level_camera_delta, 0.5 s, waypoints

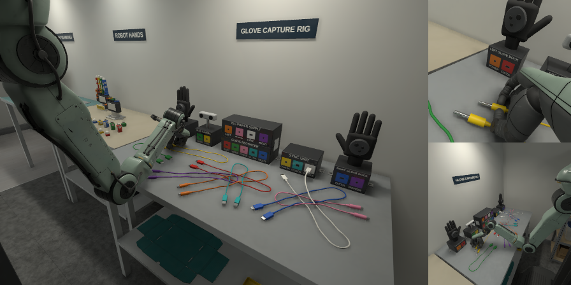R -207 468 1014, -35 92 17, 41 -1 91, 0, tips 22 40 128, 26 66 131, 8 53 79, -13 49 71. Base. Camera 467, 0 40 92, 100 -1 0

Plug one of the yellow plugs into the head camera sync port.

R506479497500507500500t501515493i501486492m500502496r500502496 B500500500
